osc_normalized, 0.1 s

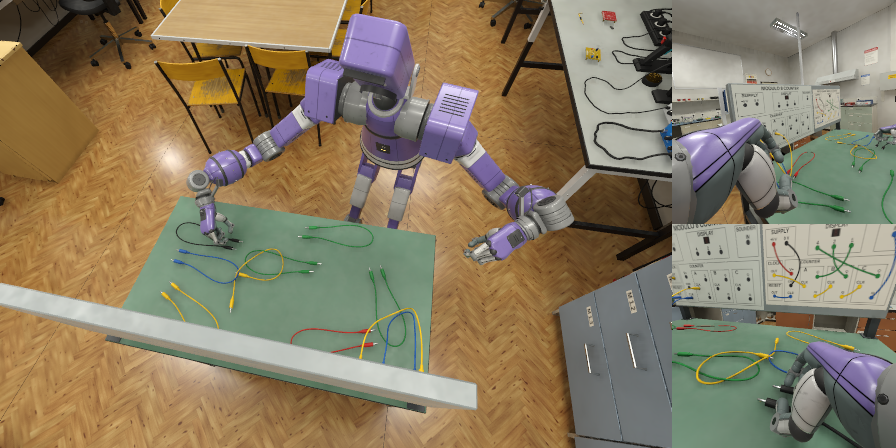R 528 -388 27, 0 57 -82, 97 20 14, 10, tips 18 29 106, 18 65 108, 6 44 74, -10 40 66. L 373 347 233, 21 -62 -75, -88 21 -42, 10, tips 18 -29 106, 17 -65 108, 6 -44 74, -10 -40 66. Base. Camera 825 204 1018, -43 -23 -87, -41 91 -4

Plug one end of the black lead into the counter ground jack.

[-0.002, 0.008, -0.032, 0.000, 0.000, 0.000, 0.80, 0.000, 0.000, 0.000, 0.000, 0.000, 0.000, 0.000, 0.000, 0.000, 0.000, 0.000, 0.000, 0.000, 0.000, 0.000, 0.000, 0.000, 0.000, 0.78, 0.000, 0.000, 0.000, 0.000, 0.000, 0.000, 0.000, 0.000, 0.000, 0.000, 0.000, 0.000, 0.000, 0.000, 0.000]
